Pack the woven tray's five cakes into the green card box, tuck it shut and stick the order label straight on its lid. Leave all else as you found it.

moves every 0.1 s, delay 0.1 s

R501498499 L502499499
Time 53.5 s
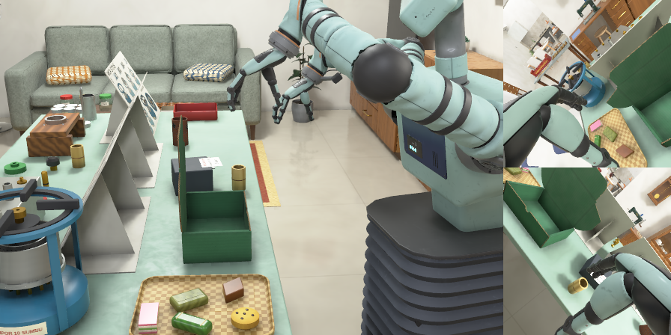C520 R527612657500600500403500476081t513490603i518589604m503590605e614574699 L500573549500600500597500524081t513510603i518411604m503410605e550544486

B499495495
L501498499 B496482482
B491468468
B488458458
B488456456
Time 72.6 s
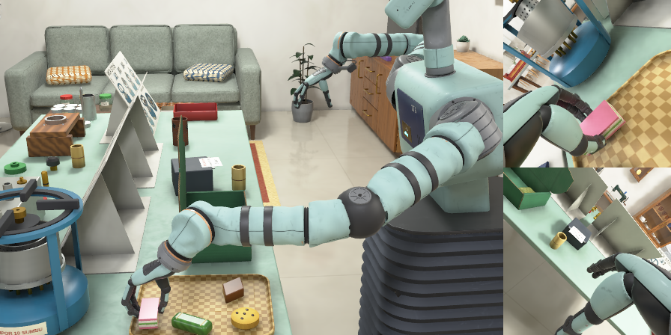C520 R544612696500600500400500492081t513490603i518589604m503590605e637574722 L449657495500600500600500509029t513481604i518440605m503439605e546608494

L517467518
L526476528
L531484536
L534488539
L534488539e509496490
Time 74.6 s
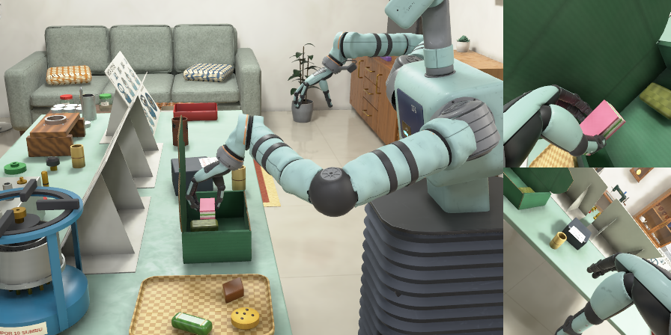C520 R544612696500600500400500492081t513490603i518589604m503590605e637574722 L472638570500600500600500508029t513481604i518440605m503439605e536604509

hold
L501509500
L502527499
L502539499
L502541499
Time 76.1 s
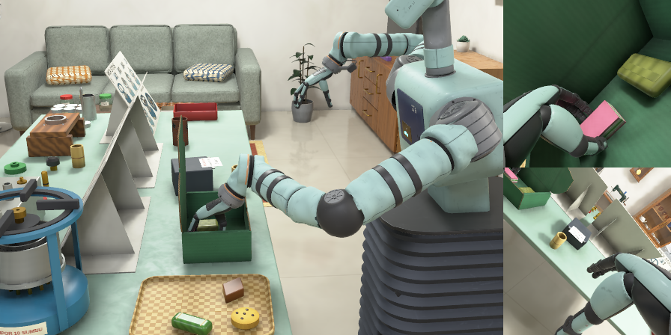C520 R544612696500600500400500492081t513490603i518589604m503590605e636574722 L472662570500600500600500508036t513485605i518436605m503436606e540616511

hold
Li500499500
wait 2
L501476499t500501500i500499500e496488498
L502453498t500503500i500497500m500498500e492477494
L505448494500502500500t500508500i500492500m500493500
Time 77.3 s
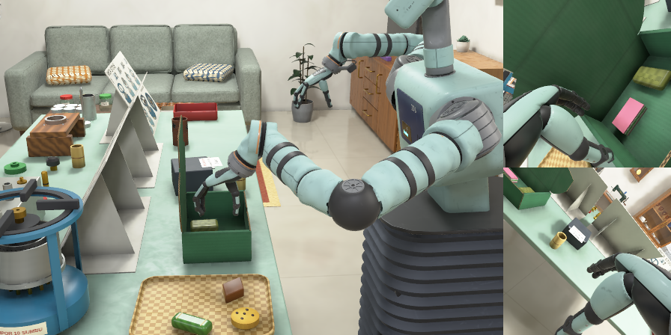C520 R544612696500600500400500492081t513490603i518589604m503590605e636574722 L481637558499600500599501483063t513498605i518423605m503423606e544605495

L525494458500527499500
L520497460500526499500
L513502457500525499500
L505507452500525500500
L496513450500526500500
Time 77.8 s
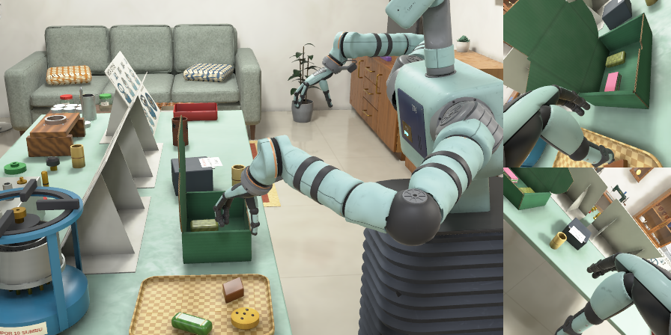C520 R544612696500600500400500492081t513490603i518589604m503590605e636574722 L491636535500600500579500439064t513499605i518423605m503422605e563601474

L491516454500524500500
L493510473500515500500
L498503491
hold
L502498501500500500500
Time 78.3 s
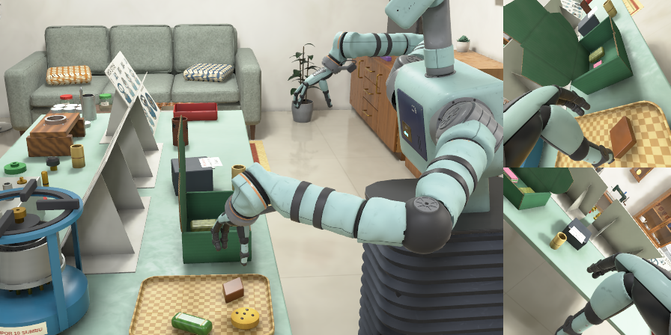C520 R544612695500600500400500492081t513490603i518589604m503590605e636574722 L488642519500600500559501419064t513499605i518423605m503422605e568603472

hold
hold
hold
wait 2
L500499499
L500499499
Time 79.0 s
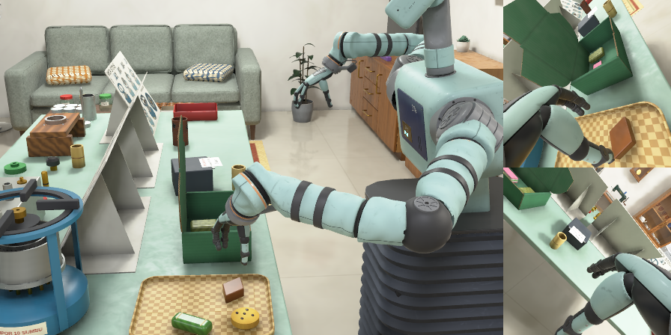C520 R544612696500600500400500492081t513490603i518589604m503590605e636574722 L488642520500600500559501419064t513499605i518423605m503422605e568603472

hold
hold
L501516500499499500500t500499500i500501500
L501534500499498500500t500494500i500504500m500502499
L501538500500498500500t500498500i500503500m500502500
L501534499500498500500t500498500m500501500
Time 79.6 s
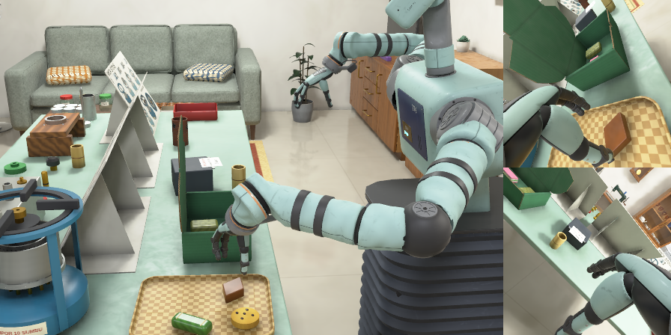C520 R544612696500600500400500492081t513490603i518589604m503590605e636574722 L488649520500600500560500420062t513497605i518424605m503423605e568607473

L501527500t500493500i500505500m500503500
L501519500t500499500i500501500m500501500
L501510500t500494500i500505500m500503500
Lt500503500i500498500m500501500
hold
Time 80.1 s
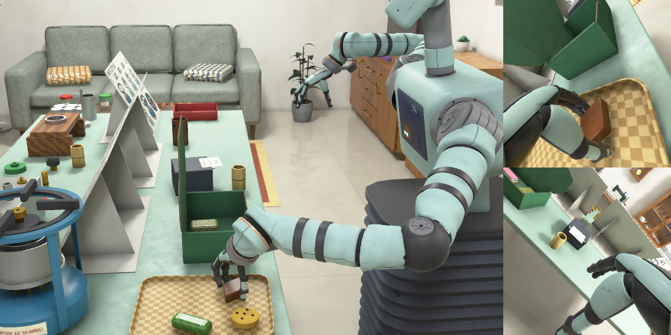C520 R544612696500600500400500492081t513490603i518589604m503590605e636574722 L488663519500600500561500421053t513492605i518428605m503425605e569614476

Lt500498500i500503500m500503500
Li500505500m500505500
Lm500505500
Lt500496500i500505500m500505500
Lt499496500i500505500m500505500
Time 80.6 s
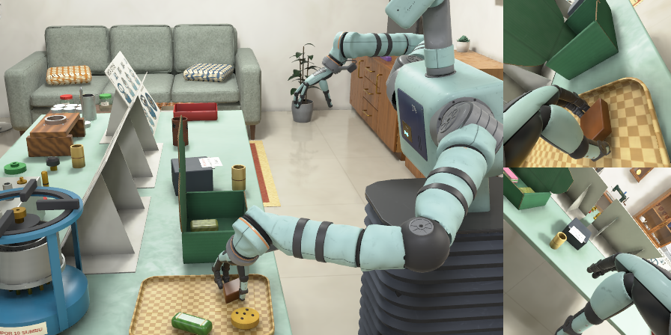C520 R544612696500600500400500492081t513490603i518589604m503590605e636574722 L488663519500600500561500421046t513490605i518432605m503431605e569614476

Lt499496500i500505500m500505500
Lt500496500i500505500m500505500
Lt500501500i499500500m500505500
Lt500500499i500501500m500501500
Lt500494499i500503499
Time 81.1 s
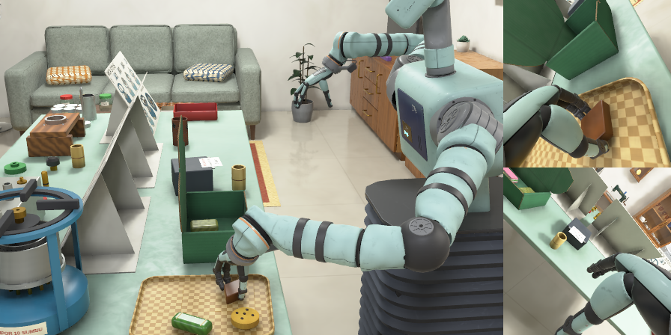C520 R544612696500600500400500492081t513490603i518589604m503590605e636574722 L488663519500600500561500421039t513488605i518436605m503437605e569614476

Lt501487498i500507499m500502499
Lt501485498i500509499m500504499
hold
Lt501486498i499510498m500506499
hold
hold
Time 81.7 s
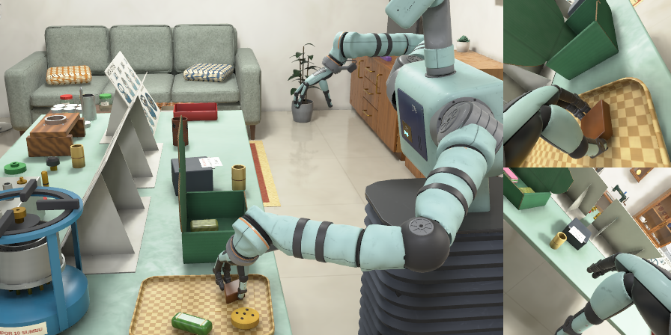C520 R544612696500600500400500492081t513490603i518589604m503590605e636574722 L488663519500600500561500421037t513486604i518437606m503437605e569614476

L501483500
L501467501
L500461507
L499462514
L498466526501501500500
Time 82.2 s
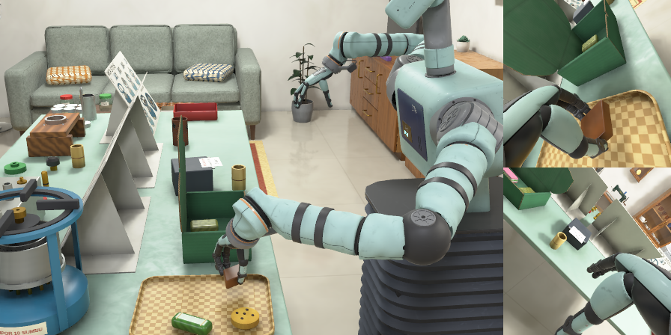C520 R544612696500600500400500492081t513490603i518589604m503590605e636574722 L488652521500600500561500421036t513486604i517438605m503437605e568608474

L496470537501502500500
L496477544500502500500
L497483547
L498489549500502500500
L499494549
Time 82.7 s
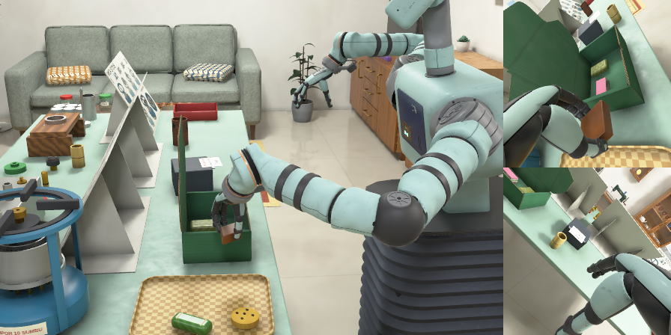C520 R544612696500600500400500492081t513490603i518589604m503590605e636574722 L485639541500600500559500420036t513486604i517438605m503437605e557603480

L500498549501502500500
L500500550501502501500
L500500550501502501500
L500501549
L500502549500502500500e482507536
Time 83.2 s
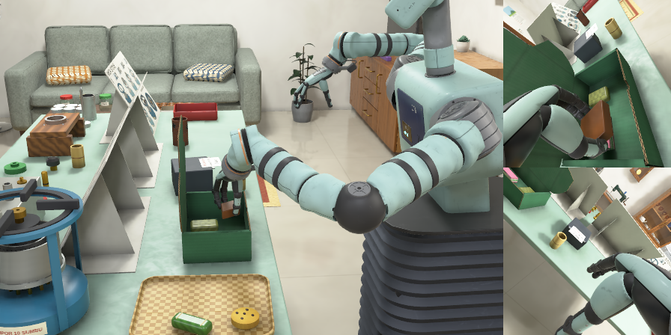C520 R544612696500600500400500492081t513490603i518589604m503590605e636574722 L484638569500600500556500417036t513486604i517438605m503437605e544605495

L500501549
L500501549500502501500
L500501545
L501501528t500485498
hold
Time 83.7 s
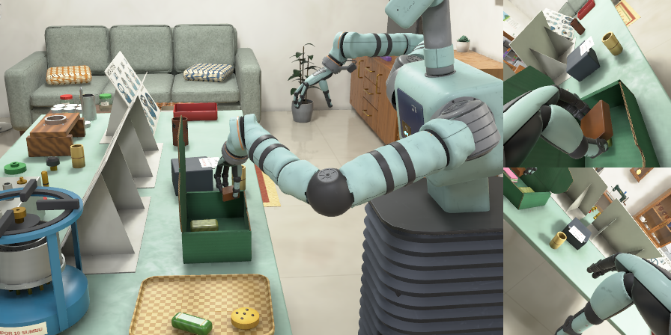C520 R544612696500600500400500492081t513490603i518589604m503590605e636574722 L484640596500600499554499416036t513486604i517438605m503437605e535606515

hold
hold
L501498499
hold
L501509499
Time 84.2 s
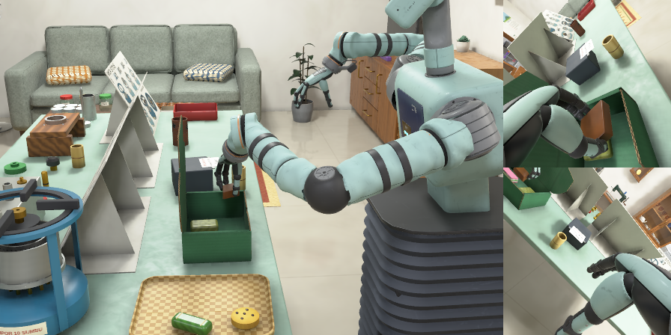C520 R544612696500600500400500492081t513490603i518589604m503590605e636574722 L484640598500600500554500416036t512486605i517438605m503437605e535607517

L501527499
L501539498501501500500
L501540498
L501534498
L501525499
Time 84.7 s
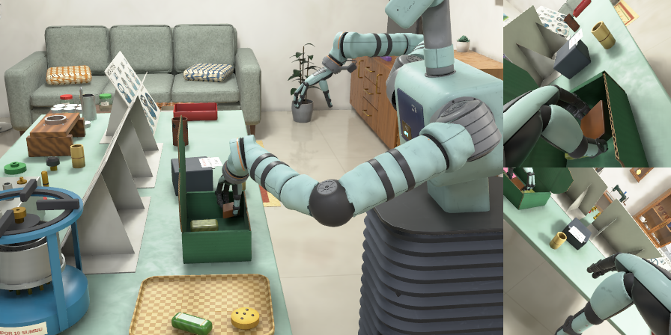C520 R544612696500600500400500492081t513490603i518589604m503590605e636574722 L484655598500600500553500415036t512486605i517438605m503437605e538615518

L501514499t500493499i500504499m500502499
L501505499t500499500i500501500m500501500
Lt500501500i500499500m500499500
Lt500502500i500498500m500498500
Lt500502500i500498500m500497500
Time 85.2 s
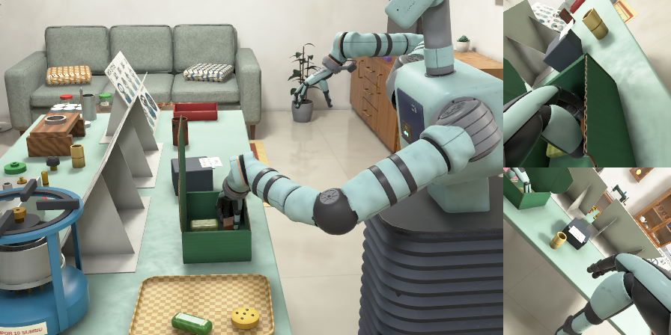C520 R544612696500600500400500492081t513490603i518589604m503590605e636574722 L484663598500600500553500415039t512488605i517437605m503437606e540619519

Lt500502500i500497500m500497500
Lt500503500i500496500m500496500
Lt501501500
hold
hold
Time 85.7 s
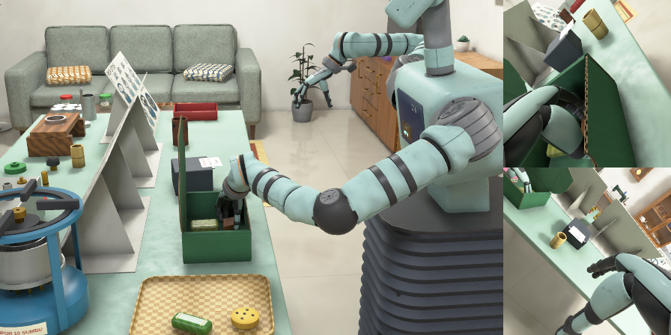C520 R544612696500600500400500492081t513490603i518589604m503590605e636574722 L484663598500600500553500415047t512491605i517432605m503432605e540619519

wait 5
L502498499
hold
hold
hold
L501477499i500499500m501499500
L501455498t500502500i500497500m501497500
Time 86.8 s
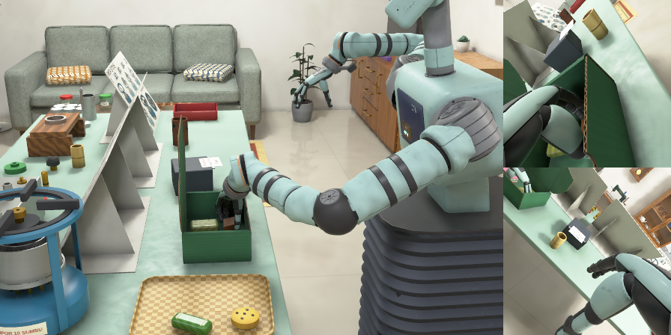C520 R544612696500600500400500492081t513490603i518589604m503590605e636574722 L484662598500600500553500415047t513491605i517432605m503431605e540619519

L501449494t500508500i500491500m500492500
L501453487500501500500t500513500i500487500m500487500
L501468471500503500500t500513500i500488500m500487500
L502484456500504499500i500492500
L502492448500505499500
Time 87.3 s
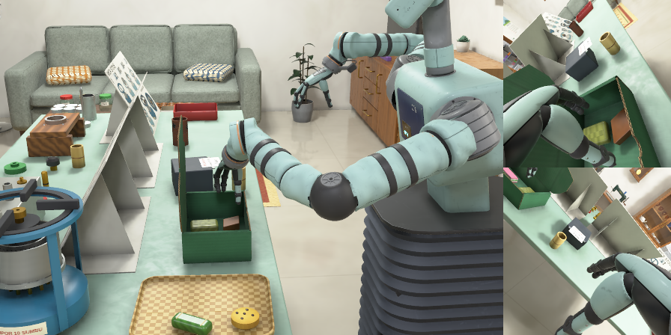C520 R544612696500600500400500492081t513490603i518589604m503590605e636574722 L484640589499600500551501414074t512504605i517418605m504418606e537608511

L501495447500505500500
L502496448500504500500
L502496448499504499500
L502496448499505499500
L502496448500505500500
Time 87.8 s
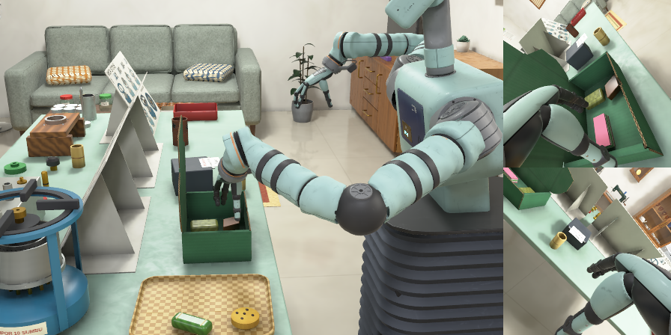C520 R544612696500600500400500492081t513490603i518589604m503590605e637574722 L485638561500600500543500410078t512506605i517416605m504415606e546606493

L503498447500505500500
L505499447500504499500
L506500448500504499500
L507501449499504500500
L509503449499504500500
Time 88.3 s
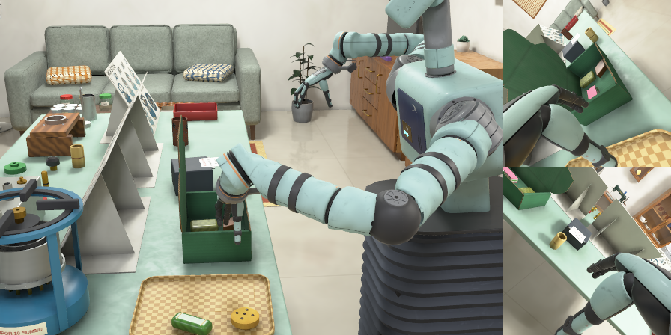C520 R544612696500600500400500492081t513490603i518589604m503590605e636574722 L487637532500600501535501406078t512506605i517416605m504415606e557603480

L510504450500505500500
L511505450500505500500
L511505450499504499500
L512505451499504499500
L511505454499504500500
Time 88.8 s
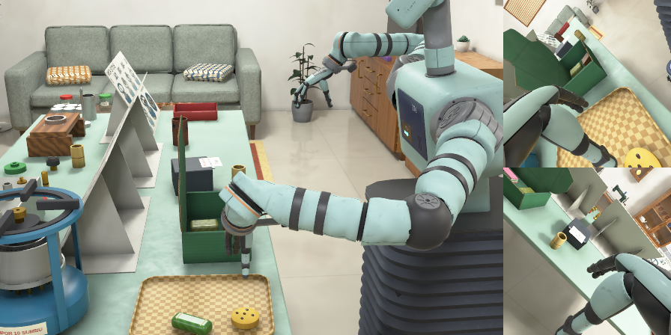C520 R544612696500600500400500492081t513490603i518589604m503590605e636574722 L492640505500600500527501404078t512506605i517416605m504415606e567602472

L507503472
L503500491500501500500
hold
hold
hold
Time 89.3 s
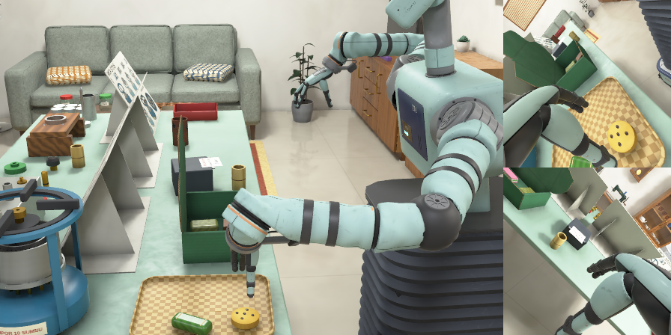C520 R544612696500600500400500492081t513490603i518589604m503590605e636574722 L495642495499600501524501403078t512506605i517416605m504415606e570601471

hold
L501499501
hold
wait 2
L500516501t500499500i500501500
L500534500t500496501i500503501m500501500
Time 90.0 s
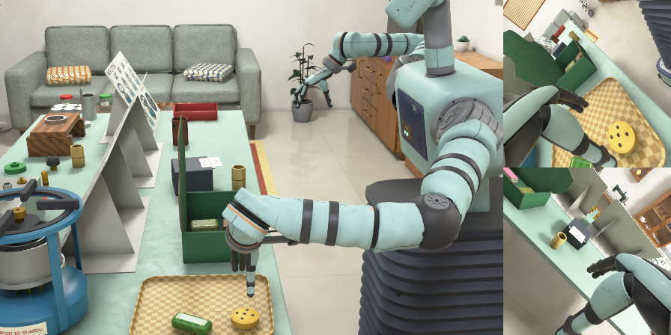C520 R544612696500600500400500492081t513490603i518589604m503590605e636574722 L495643495499600500524501403078t512506605i517416605m504415606e570601471

L500538499t500499500i500502500m500502500
L500534500t500499500i500501500m500501500
L500526501t500495501i500503500m500502500
L501519500499500500500t500500499i500500499
L501510500t500499500i501500500m500501500
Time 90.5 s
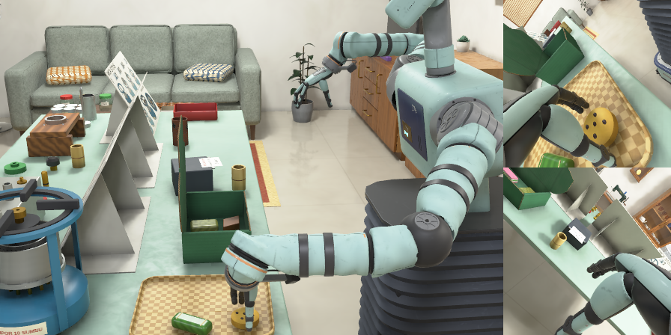C520 R544612695500600500400500492081t513490603i518589604m503590605e636574722 L494661495500600501524501403071t513502605i517419606m504417605e569610474

Lt500495501i500503501m500502500
Lt500501500i500501500m500500499
Lt500497500i500504500m500502500
Lt500504499i500498499m500502500
Lt500500499i500503499m500505500
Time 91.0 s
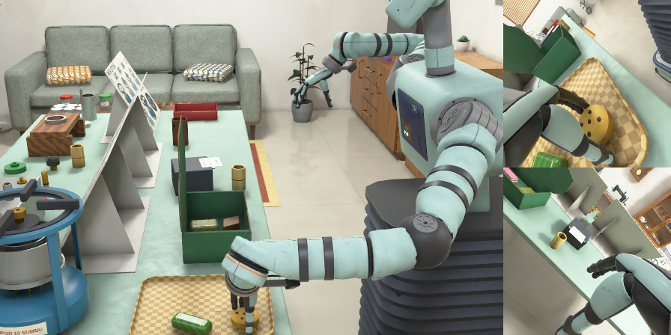C520 R544612696500600500400500492081t513490603i518589604m503590605e636574722 L494663495500600500524500403067t513500605i518422606m504419605e569612475

Lt500499499m500505500
Li500504500m500505500
Lt500496500i500506500m500505500
Lt500495500i500506500m500505500
Lt500495500m500505500
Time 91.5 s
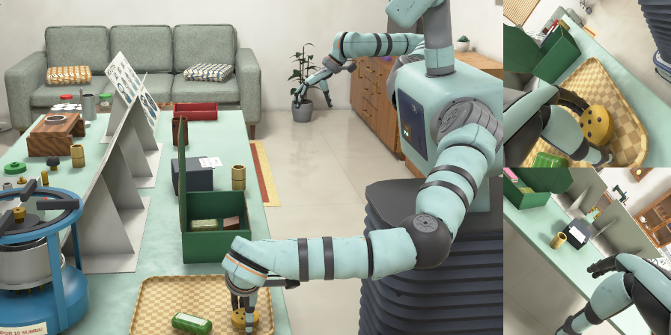C520 R544612696500600500400500492081t513490603i518589604m503590605e636574722 L494663495500600500524500403059t513498605i518427605m504426605e569612475

Lt500496500i500505500m500505500
Lt500496500i500505500m500505500
Lt500496500i500502500m500505500
Lt500501500i500499500m500505500
Lt500499500i500501500m499500500
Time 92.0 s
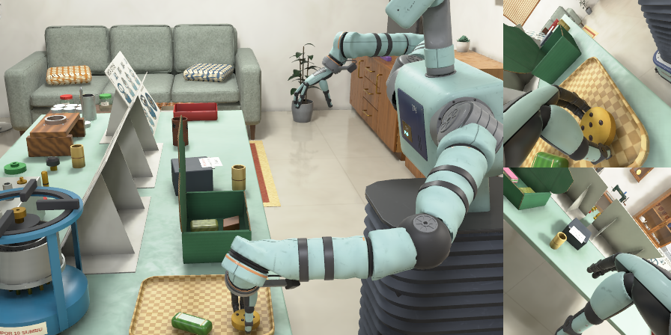C520 R544612696500600500400500492081t513490603i518589604m503590605e636574722 L494663495500600500524500403050t513494605i518431605m504433605e569612475

Lt500494500i500504500m500501500
Lt500487499i500508499m500502499
Lt501484499i500509499m500504499
hold
Lt501485499i499510499m500506499
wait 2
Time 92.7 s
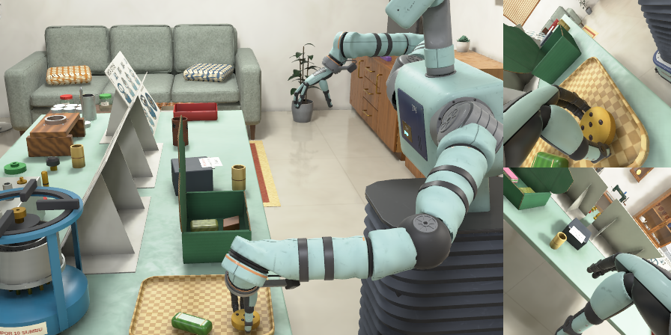C520 R544612696500600500400500492081t513490603i518589604m503590605e636574722 L494663495500600500524500403047t513493604i518432605m503434605e569612475

L501481500
L501465502
L499462512
L496467524500499500500
L493473537500498500500
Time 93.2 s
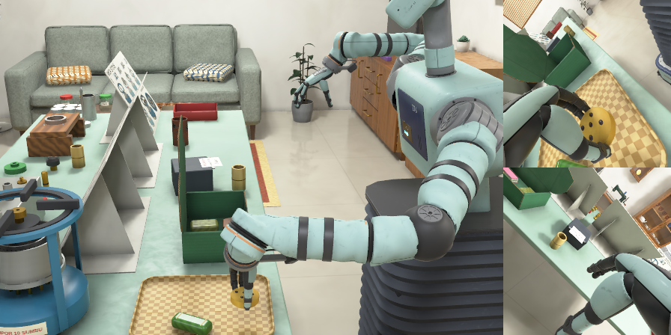C520 R544612695500600500400500492081t513490603i518589604m503590605e636574722 L493650499500600499524500403047t513493605i517432605m503434605e569607473

L491480547501498500500
L490483551501498500500
L491484551
L492485552501498500500
L493487552501498500500
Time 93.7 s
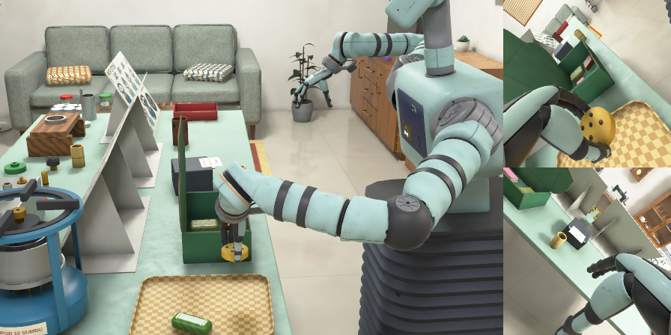C520 R544612696500600500400500492081t513490603i518589604m503590605e636574722 L488641525500600500528500404047t513493605i517432605m503434605e561604477

L495491552501498500500
L496494553
L497498554500498501500
L499501553500498501500
L500503553501498501500
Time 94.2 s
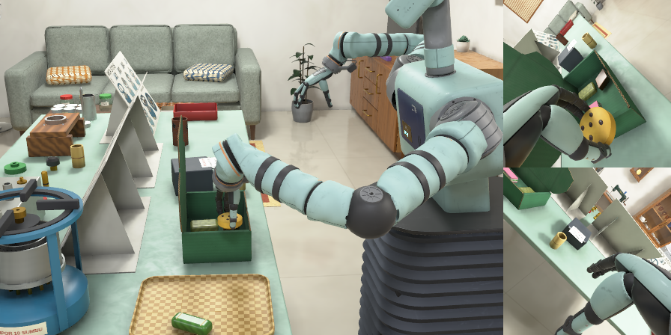C520 R544612696500600500400500492081t513490603i518589604m503590605e636574722 L485638554500600499531499405047t513493605i517432605m503434605e549605489

L501504550
L501502530t500485499i500510499
L501500509500499500500
hold
hold
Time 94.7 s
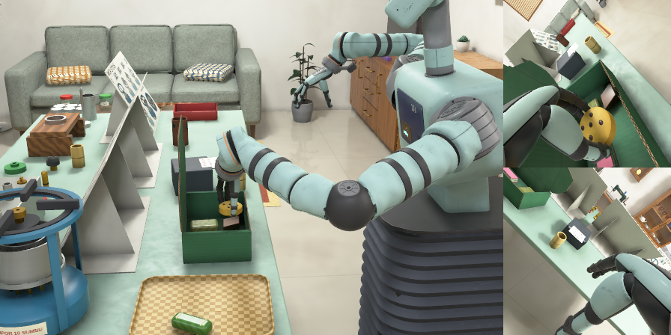C520 R544612696500600500400500492081t513490603i518589604m503590605e636574722 L484640571500600499533499406047t512493605i518432605m503434605e542607499

hold
L501498499
L501498498
hold
hold
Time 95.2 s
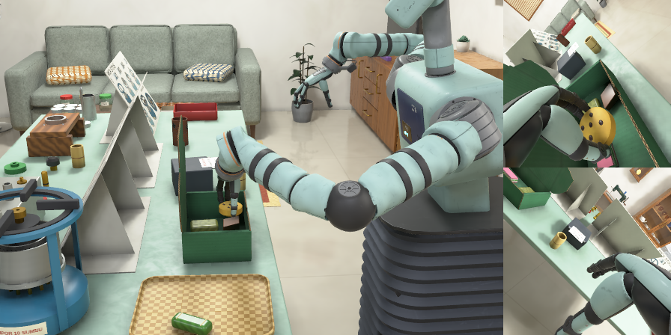C520 R544612696500600500400500492081t513490603i518589604m503590605e636574722 L484640571500600500533500406047t512493605i518432605m503434605e542607499

hold
L501518499
L501537499
L501542499
L500538499
L501529499
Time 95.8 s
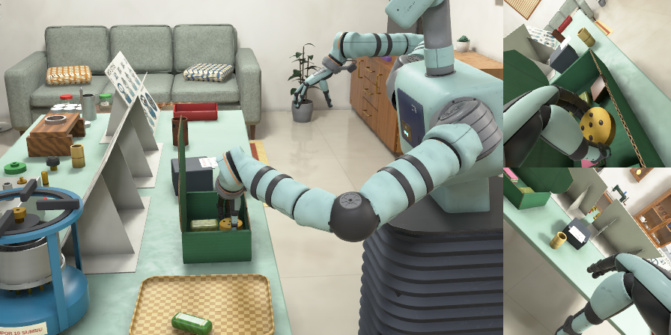C520 R544612696500600500400500492081t513490603i518589604m503590605e636574722 L484653570500600500533500406047t512493605i518432605m503434605e545614500

L501519499t500489499i500507499m501504499
L501509500t500496500i500502500m500501500
Lt500501500i500499500m500499500
L501499499t500501500i500499500
Lt500502500i500498500m500498500
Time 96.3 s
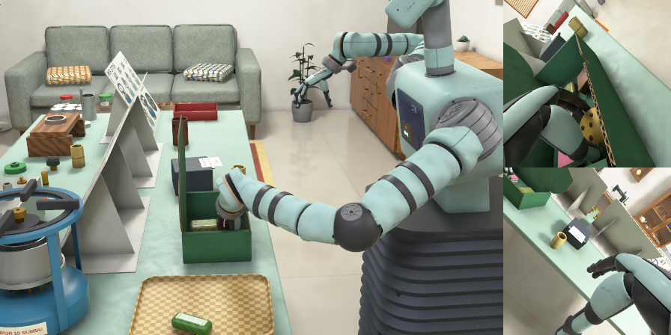C520 R544612696500600500400500492081t513490603i518589604m503590605e636574722 L484663571500600500533500406049t512494604i518432605m503433605e546619502

Lt500502500i500498500m500497500
Lt500505500i500493500m500493500
Lt500504500m500492500
Lt500501500
hold
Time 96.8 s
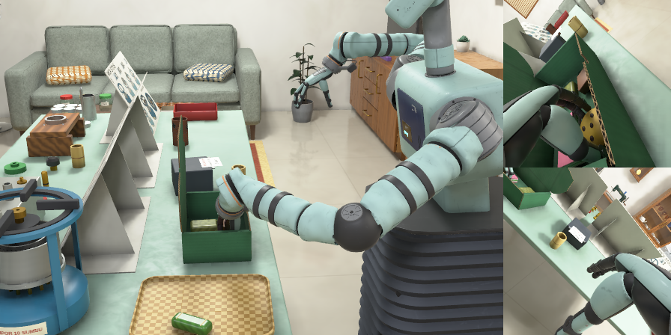C520 R544612696500600500400500492081t513490603i518589604m503590605e636574722 L484663570500600500533500406060t512499605i518425605m503427605e546619502

hold
hold
L502476499
L502454499t500502500i500497500m500497500
L501447497t500508500i500491500m500492500
L500448493500498500500t501512499i500490500m500487500
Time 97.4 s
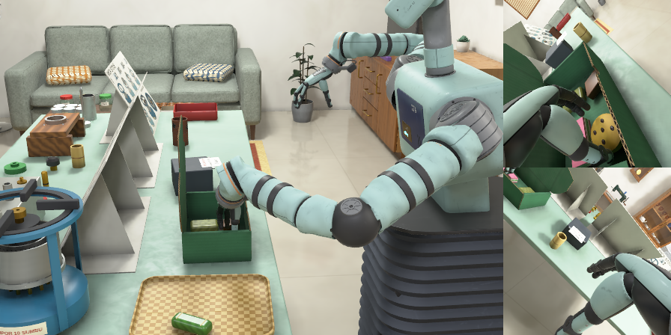C520 R544612696500600500400500492081t513490603i518589604m503590605e636574722 L484653570500600500533500406062t512498605i518423605m503423605e545614500

L498452484500494500500
L496458473501491500500i500495499
L494470461501488500500
L492482453500487500500
L491490450500487499500
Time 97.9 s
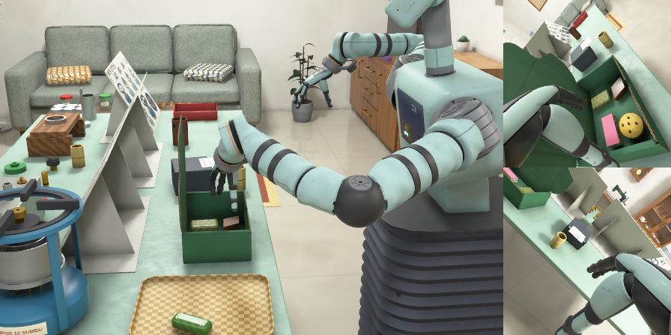C520 R544612696500600500400500492081t513490603i518589604m503590605e636574722 L482630559499600500546501411081t513510603i518412604m503411605e546601491

L491494449500487499500
L492498448500487500500
L492499448500487500500
L491499449499487500500
L491498449499487500500
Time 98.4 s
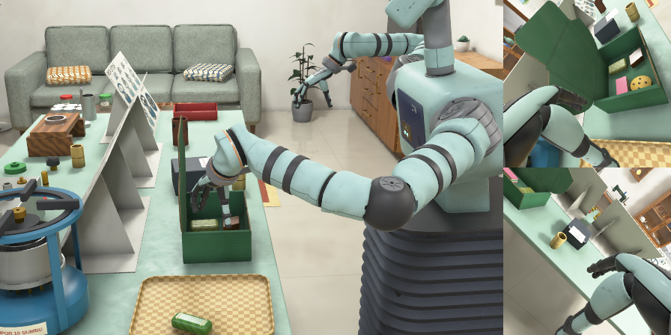C520 R544612696500600500400500492081t513490603i518589604m503590605e636574722 L477628531500600501566500425081t513510603i518411604m503411605e555597480

L492500449500487500500
L492502450500487501500
L491506450499487501500
L492512453499487500500
L493523459499487500500
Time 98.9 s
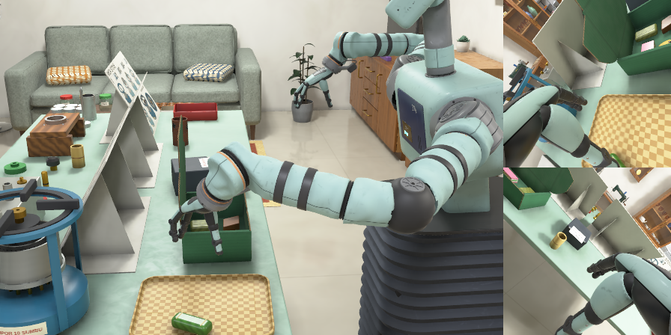C520 R544612696500600500400500492081t513490603i518589604m503590605e636574722 L472630503500600501583500444081t513510603i518411604m503411605e561596475

L495531468499488500500
L497521482
L500507495500498501500
hold
hold
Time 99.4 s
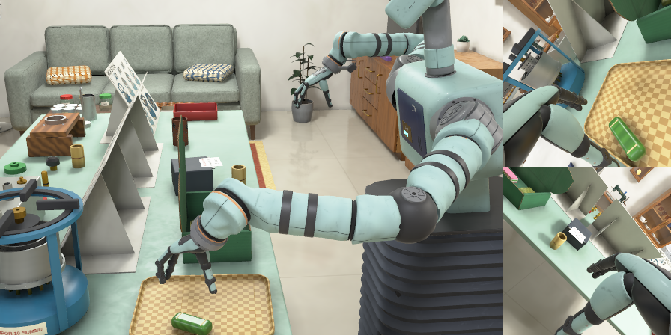C520 R544612695500600500400500492081t513490603i518589604m503590605e636574722 L469641489500600501590500457081t513510603i518411604m503410605e562600475

hold
hold
L500499501
L500499502
hold
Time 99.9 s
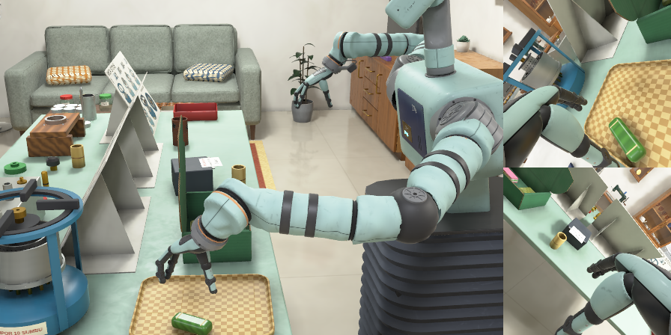C520 R544612696500600500400500492081t513490603i518589604m503590605e636574722 L469641489500600500590500457081t513510603i518411604m503410605e562600475

hold
hold
L502516500
L502534501
L502539501t500496501i500503501m500502500
L502534501t500499500i500501500m500501500
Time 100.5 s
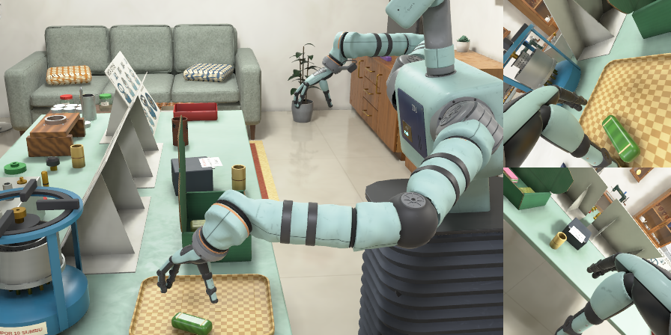C520 R544612696500600500400500492081t513490603i518589604m503590605e636574722 L470648490500600500590500457081t513510603i518411604m503410605e563604476

L502526501
L502519500
L501510500
hold
hold
